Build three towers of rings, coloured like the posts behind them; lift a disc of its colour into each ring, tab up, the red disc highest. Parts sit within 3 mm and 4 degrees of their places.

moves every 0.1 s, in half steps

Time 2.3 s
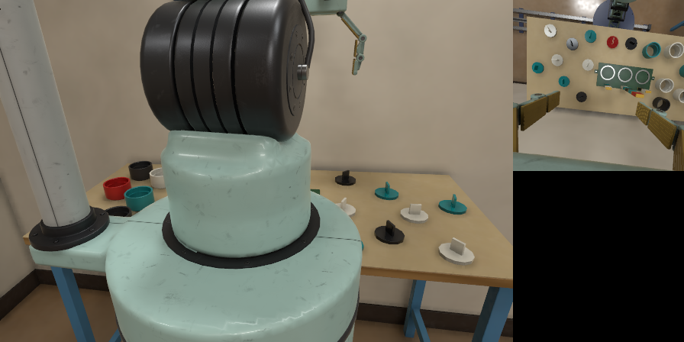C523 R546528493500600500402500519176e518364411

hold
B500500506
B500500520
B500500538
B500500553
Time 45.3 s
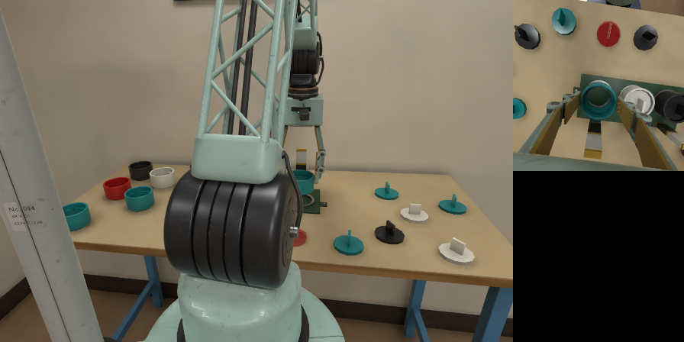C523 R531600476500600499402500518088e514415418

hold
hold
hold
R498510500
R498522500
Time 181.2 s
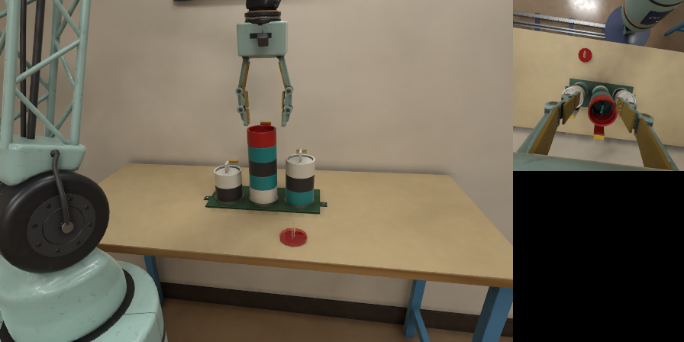C523 R505553467500600502402500518093e448399389

R524556421496502499460
R527570431496502499460
R526578437498502498460
R527582443498500498474
R526584445
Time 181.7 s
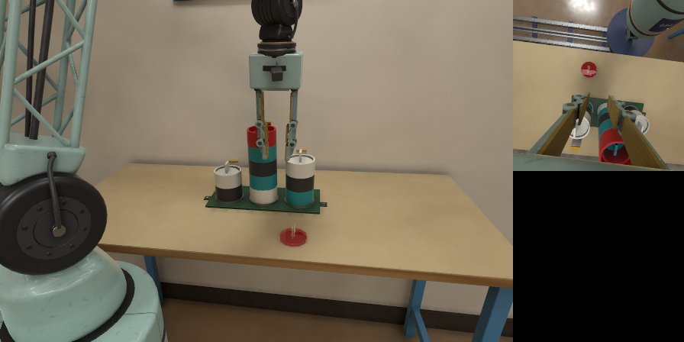C523 R512571448499600501402499519040e457401389

R526584445497502496500
R523584444
R524582446
R523578452
R518570461
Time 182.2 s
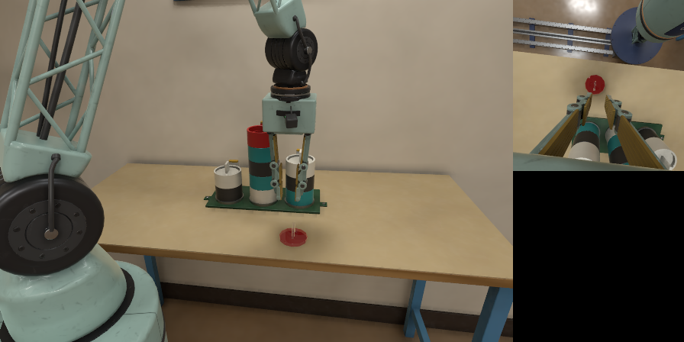C523 R519594434499600501402499520034e473407395

R511554470
R509538480498502498500
R502524489
R502510498498500498500
hold
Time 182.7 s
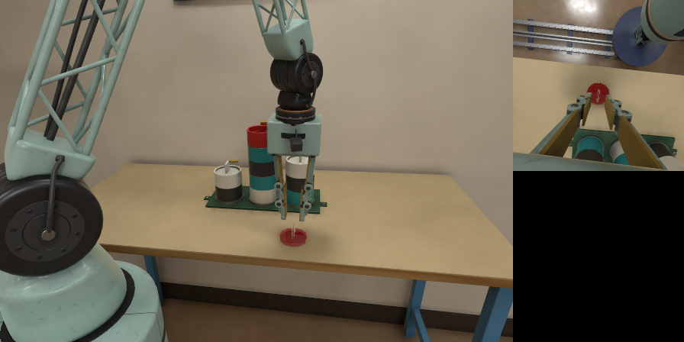C523 R520603429499600501402499520034e481412398

hold
hold
R500510500
R500522500
R500534500
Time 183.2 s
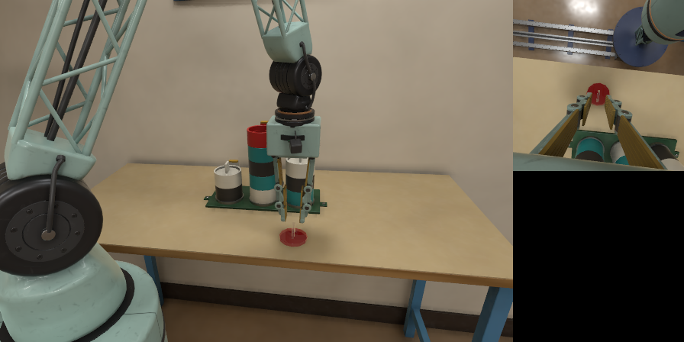C523 R520605429500600500402500520034e483413400

R500540500
R500540500
R502532500500500498466
R500520498
R500512500
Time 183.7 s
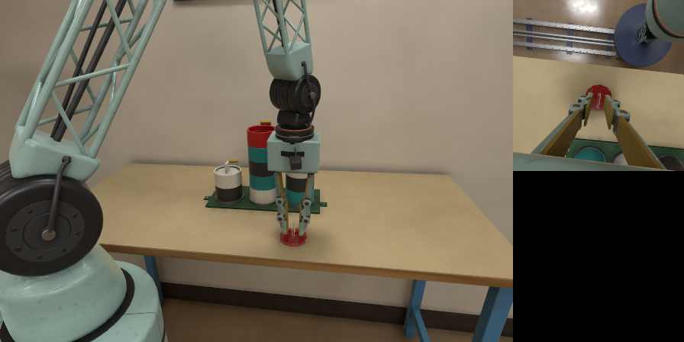C523 R521614429500600500402500520023e490418406

hold
R500502500
hold
hold
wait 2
R500486500
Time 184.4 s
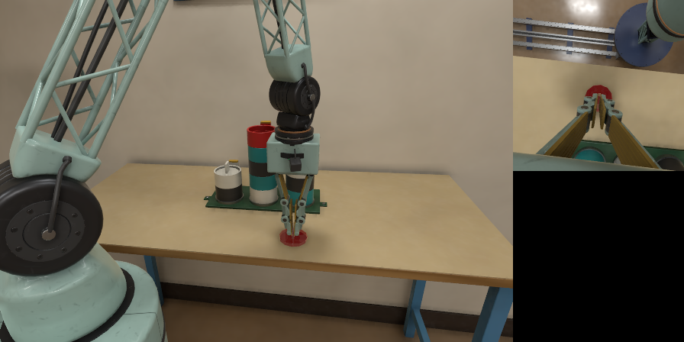C523 R521615429500600500402500520005e490419406

R498468502
R495450509
R495442517
R490426526500500502500
R488414536
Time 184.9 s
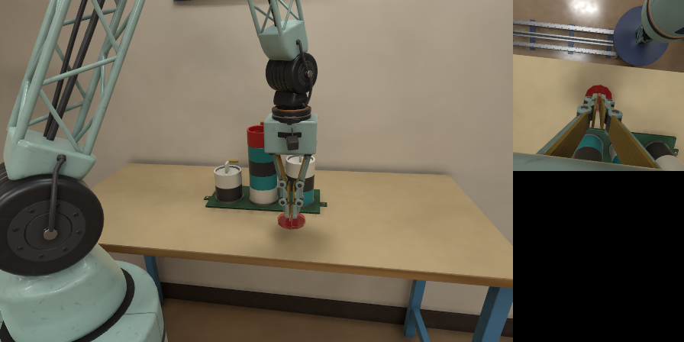C523 R519601433501600500402501520005e478411399

R484408541500498502500
R483408543
R483408543
R483408545
R485410545501498504500
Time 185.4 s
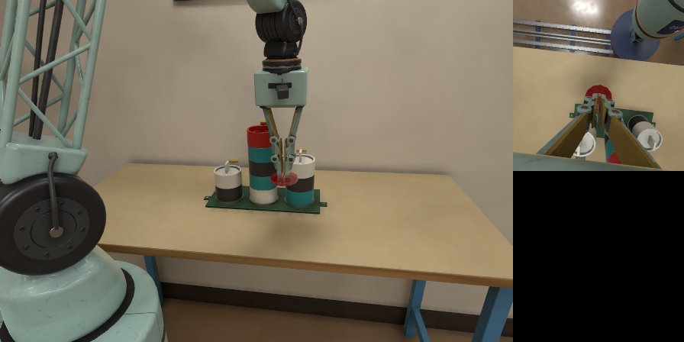C523 R515576444501600500402501520005e459402390

R485410545
R483412547
R482412552500498502500
R479420560
R477430571
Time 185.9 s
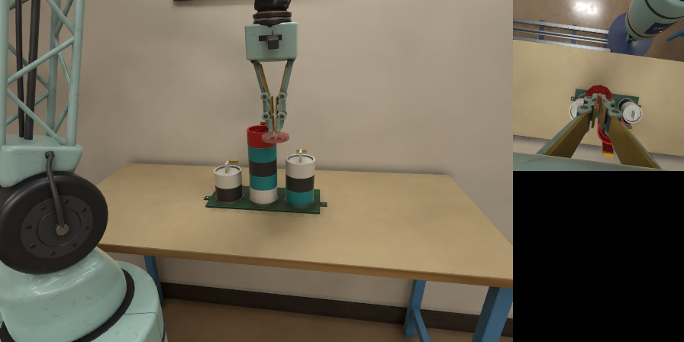C523 R510551457501600499402501518005e448398384

R473454581
R470474588
R473498583
R477512571503498504500
R485522547
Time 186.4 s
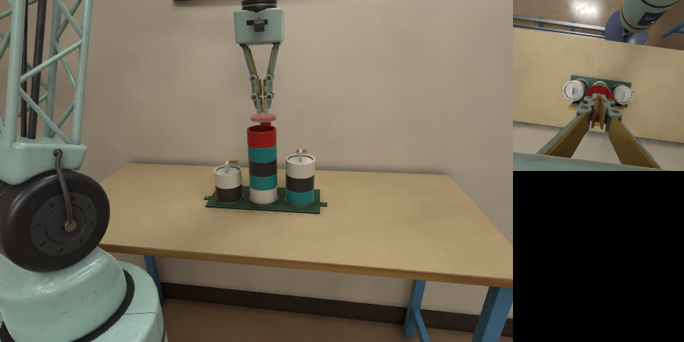C523 R503545478501600498402501518005e448400395

R494524523
R497516509
hold
hold
hold
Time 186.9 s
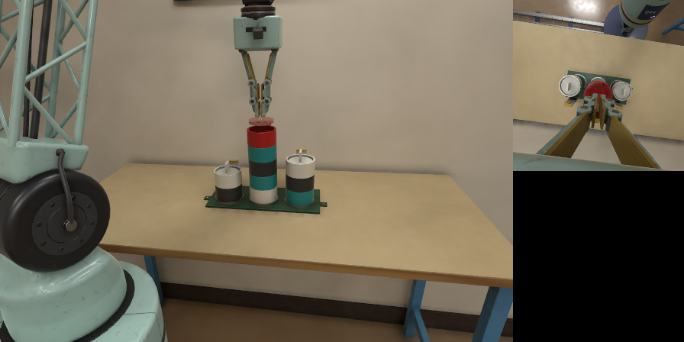C523 R502549481500600500401500517005e449401397

R502508500
R502514498
R502518498
R500518498
R500516500
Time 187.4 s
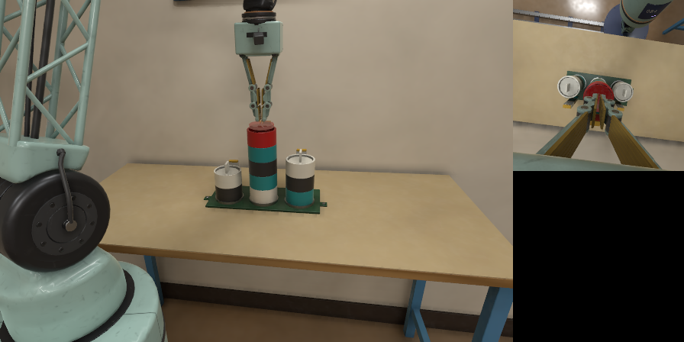C523 R502552481499600499402500517005e450402399

R500516500
R500518500
R500520500
R500516500
R500512500
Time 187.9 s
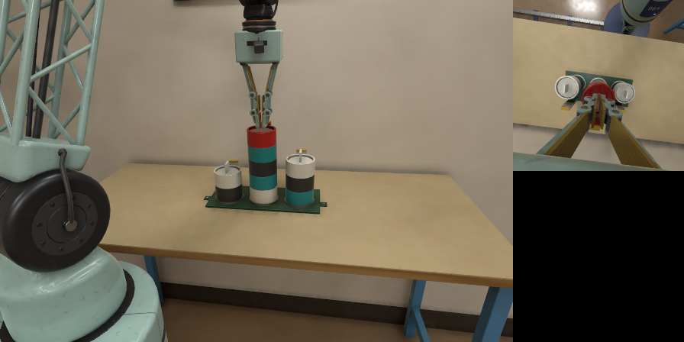C523 R502557481500600499402500517005e452403401

hold
hold
R500506500500500500516
hold
hold
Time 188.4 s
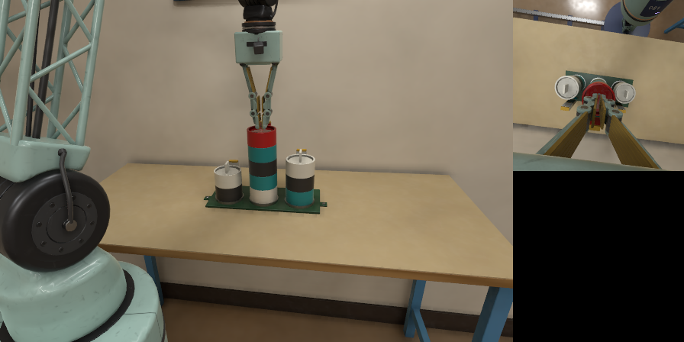C523 R502558481500600500402500517011e452403401

hold
hold
hold
R500494500
R500470500
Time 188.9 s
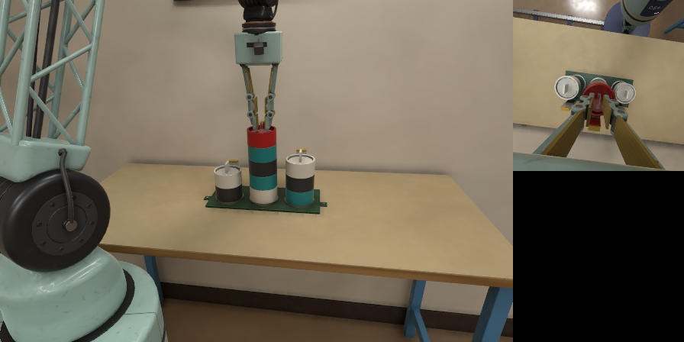C523 R502557481500600499402500517022e452403401

R500442500
R500422500
R500414498
R498414488
R496420478500500500540
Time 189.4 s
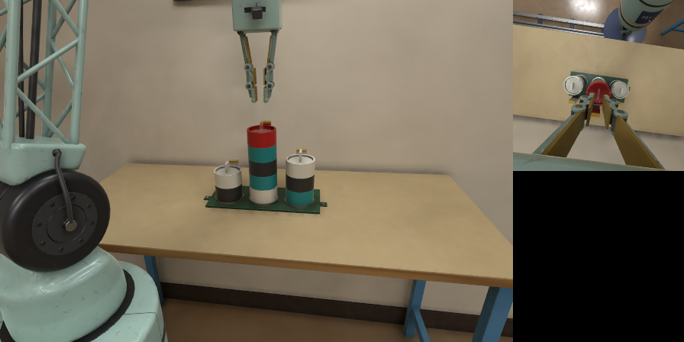C523 R502535479500600500402500517022e446399391

R492446465500500500540
R491474459498500500540
R495502466498500500540
R496516478498500502540
R498514490498500502540
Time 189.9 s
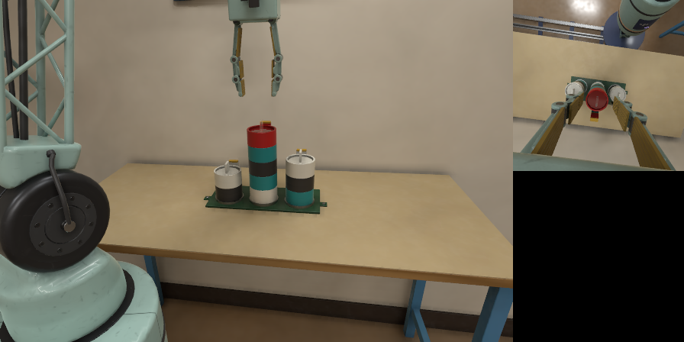C523 R500532471500600501402500517084e441396382

R500504498498500500540
R500500500498500500540
R500500500498500500540
R500500500500500500540
R498500500500500500540
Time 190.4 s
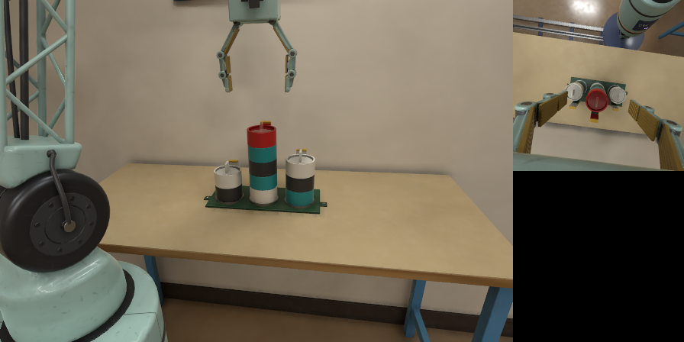C523 R500532471500600500402500517156e441397383

R500500500500500500528
hold
R500500498
hold
hold
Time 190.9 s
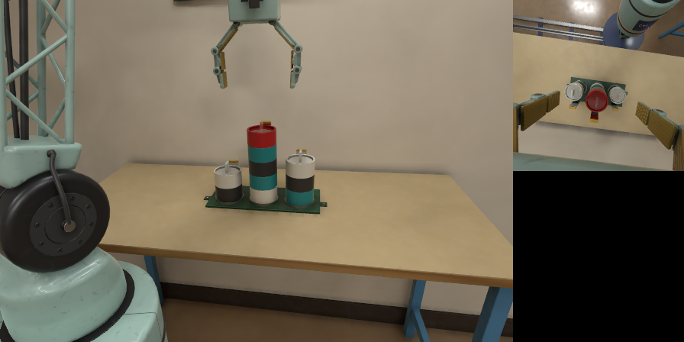C523 R500532471500600500402500517176e441397383

hold
hold
hold
hold
hold
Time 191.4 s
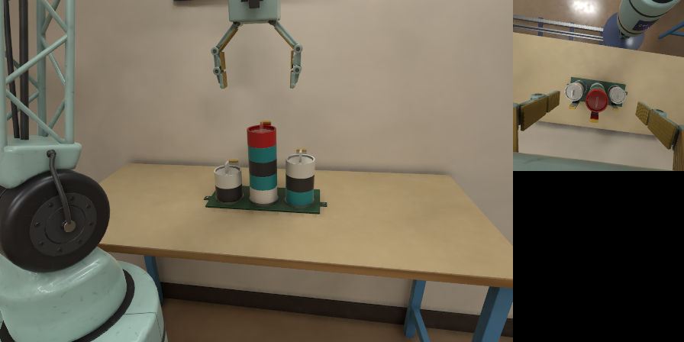C523 R500532471500600500402500517176e441397383

done
